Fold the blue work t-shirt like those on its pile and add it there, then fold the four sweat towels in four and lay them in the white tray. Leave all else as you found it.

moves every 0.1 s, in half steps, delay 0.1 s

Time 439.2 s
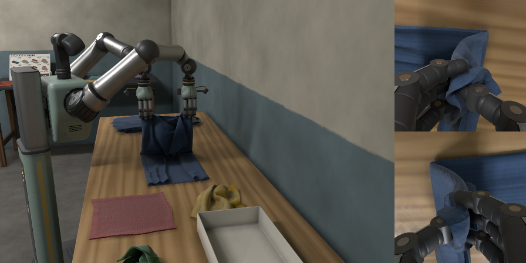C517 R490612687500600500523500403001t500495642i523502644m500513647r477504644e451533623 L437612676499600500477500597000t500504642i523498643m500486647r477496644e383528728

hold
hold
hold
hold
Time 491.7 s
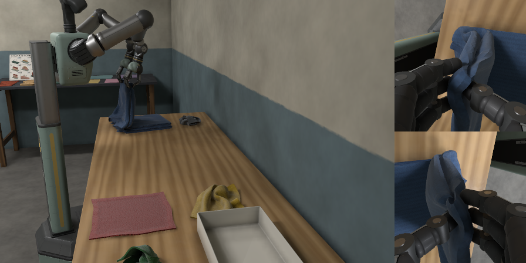C517 R397597802470594486415467460005t500491643i523509645m500514647r477509645e431502741 L375597849470594486586533540004t500508643i523493645m500486647r477492645e335496889

R523526509501500497500 L522528512502500496500e518512498
R524526508502500496500 L524528511
R523528509502500496500 L523526509502500496500
R523528509502500496500 L523526509502500496500
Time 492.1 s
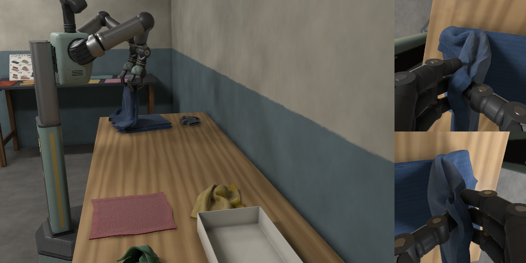C517 R403603805472595487414469459005t500491643i523509645m500514647r477509645e431504744 L381603852472595487586531540004t500508643i523493645m500486647r477492645e339500889

R523526509 L524526511502500496500e516526506
R524526511502502496500 L522528512502500496500e515534509
R524528511501502494500 L522528512i500505498e517526504
R522524507 L520522509501500497500e514518500
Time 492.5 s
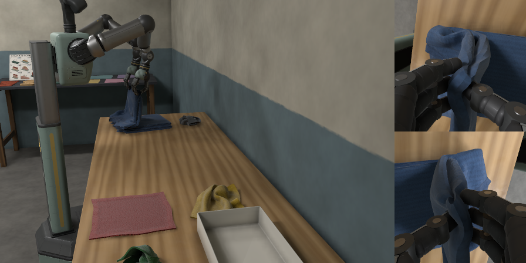C517 R408609807474596488413472459005t500491643i523509645m500514647r477509645e431508747 L386609855475596489587528541004t500508643i523493645m500486647r477492645e343505890

R518518505 L517518508502500496500e512512500
R511514502502500499500 L510514505e509508499
R507510503 L507508503e506504498
L503504501
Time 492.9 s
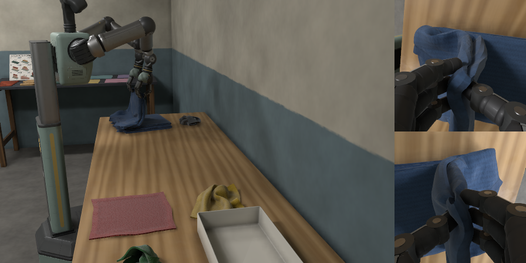C517 R413614809476596489413473459005t500491643i523509645m500514647r477509645e431510749 L390613857476597489587526541004t500508643i523493645m500486647r477492645e346508889

L500502500
hold
hold
R501500497
hold
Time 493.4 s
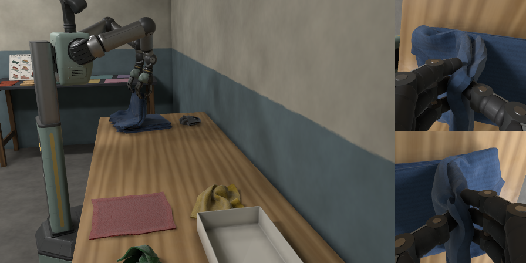C517 R413614810476596489413473459005t500491643i523509645m500514647r477509645e432510750 L391614857476597489587526541004t500508643i523493645m500486647r477492645e347509889

hold
hold
R503504501501500497500 L503504501
R508510502 L509510503
R515518505 L514518507501500497500
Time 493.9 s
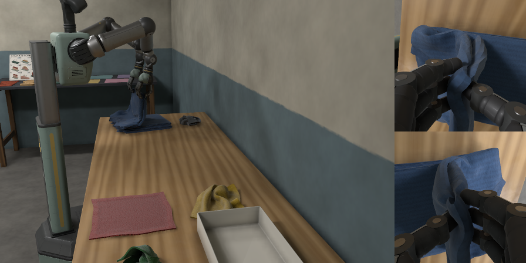C517 R414614810477597489413474459005t500491643i523509645m500514647r477509645e431510750 L391614857476597489587526541004t500508643i523493645m500486647r477492645e347509889

R520524509502500499500 L520522509
R524530511502500496500 L525528513502500496500e518526498
R529532512 L529534515e521536499
R533536514502500496500 L531536515502500496500e519538500
